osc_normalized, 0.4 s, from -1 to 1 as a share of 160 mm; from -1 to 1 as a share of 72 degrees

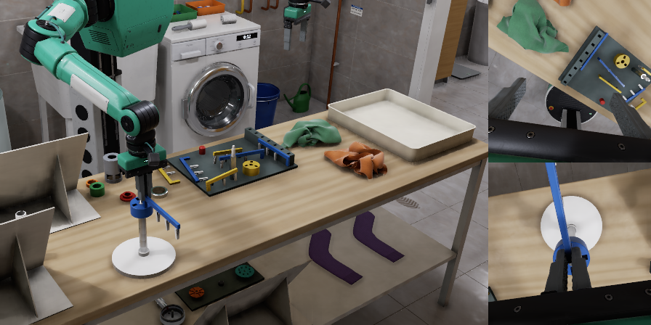R 635 -649 218, 2 0 -100, -39 -92 -1, 7. L 653 149 416, 0 0 -100, 0 -100 0, 110. Base. Camera 1459 -1650 1017, -42 77 -48, 87 50 4

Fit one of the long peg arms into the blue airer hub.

[-0.007, 0.017, -0.001, 0.000, 0.000, 0.000, 0.99, 0.000, 0.000, 0.000, 0.000, 0.000, 0.000, -1.00, 0.000, 0.000, 0.000]
